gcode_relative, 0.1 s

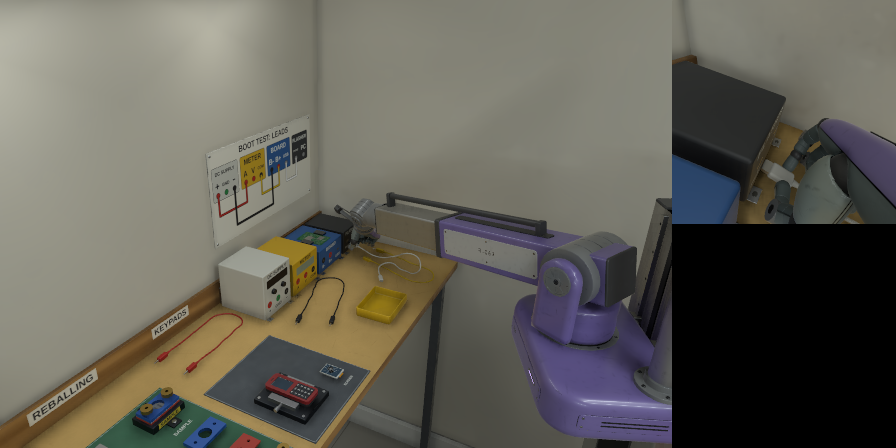R 524 -668 22, 35 -14 -93, -45 -89 -4, 0, tips 18 35 103, 19 62 105, 7 32 70, -8 28 64, -17 31 56. Base. Camera 442 953 845, 8 -91 -41, -100 -9 0

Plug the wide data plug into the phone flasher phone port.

G91 G1 X0.7 Y-0.5 Z-0.2
